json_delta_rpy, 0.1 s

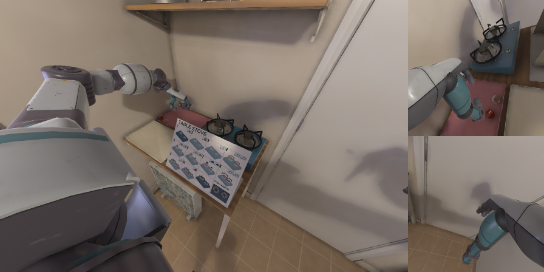R 671 -287 245, 0 0 -100, 100 0 0, 119, tips 21 -14 152, 30 130 154, 6 130 154. L 573 765 180, 1 0 -100, -78 62 -1, 29, tips 24 -24 133, 25 -92 135, 9 -54 93. Base. Head 45 42. Camera 95 59 689, 53 53 -67, 71 -71 0

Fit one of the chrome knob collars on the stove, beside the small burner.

{"left": {"position": {"x": 0.9, "y": -4.4, "z": -21.9}, "rotation": {"roll": 0.3, "pitch": 0.2, "yaw": -2.9}, "grip": 0.24}}
